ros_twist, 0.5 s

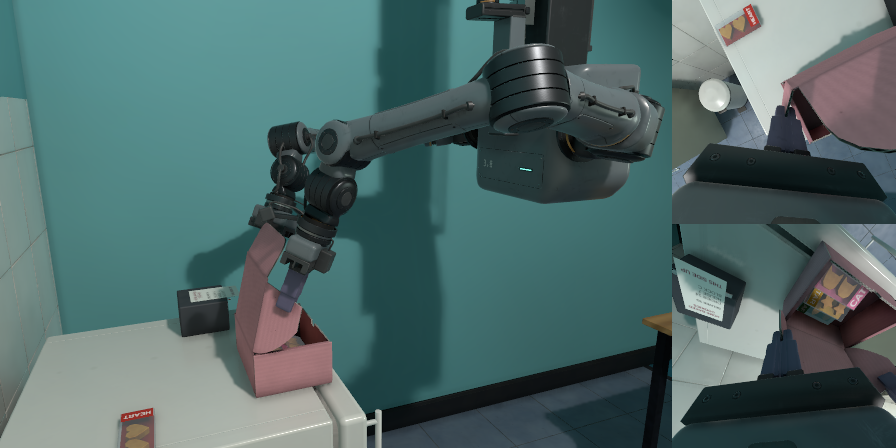R 631 -105 1030, 39 16 -91, -64 76 -15, 2. L 623 134 1031, 38 -8 -92, -54 -83 -15, 2. Camera 782 931 1355, -29 -93 -22, -95 30 -2

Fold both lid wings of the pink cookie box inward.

right_twist: {linear: {x: -0.025, y: 0.045, z: -0.009}, angular: {x: 0.26, y: -0.04, z: -0.99}}
right_gripper: {position: 0.000}
left_twist: {linear: {x: -0.018, y: -0.040, z: -0.009}, angular: {x: -0.26, y: -0.07, z: 0.99}}
left_gripper: {position: 0.000}
